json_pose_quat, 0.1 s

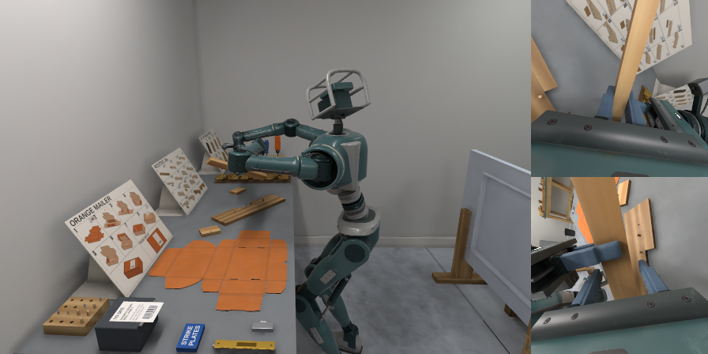R 521 -18 200, -38 66 -65, 75 -19 -64, 64. L 541 15 214, 76 -19 -62, 38 -65 66, 19. Base. Camera -249 1439 656, 38 -88 -29, -92 -39 -3
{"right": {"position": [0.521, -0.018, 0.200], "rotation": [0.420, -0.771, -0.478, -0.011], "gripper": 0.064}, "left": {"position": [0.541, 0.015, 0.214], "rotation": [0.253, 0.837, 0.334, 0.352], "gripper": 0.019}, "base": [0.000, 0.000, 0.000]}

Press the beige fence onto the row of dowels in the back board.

{"right": {"position": [0.526, -0.027, 0.209]}, "left": {"position": [0.541, 0.015, 0.215], "rotation": [0.254, 0.836, 0.334, 0.353], "gripper": 0.000}}
